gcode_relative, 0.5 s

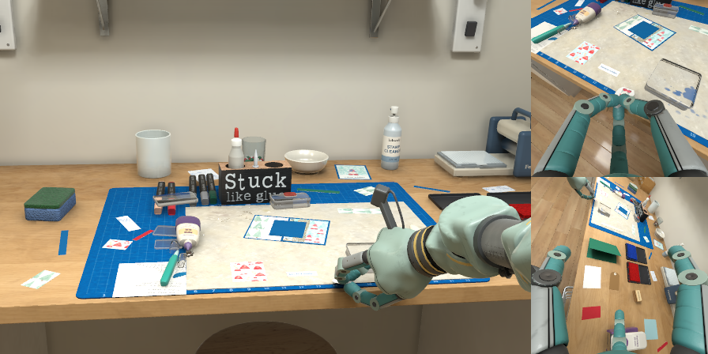R 408 -18 232, 30 81 -51, 95 -32 5, 142, tips 0 -82 147, 71 41 147, -71 41 147. L 351 551 24, 71 41 -57, 68 -60 41, 0, tips 0 6 147, 6 -4 146, -9 -7 146. Camera -441 781 446, 94 -12 -32, -12 -99 2

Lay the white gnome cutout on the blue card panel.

T2 G91 G1 X70.5 Y17.1 Z32.7 A-2.2 B2.6 C10.2 S0.0
T2 M100 (index) 1.1 -0.2 0.1
T2 M100 (middle) -1.1 -0.5 0.6
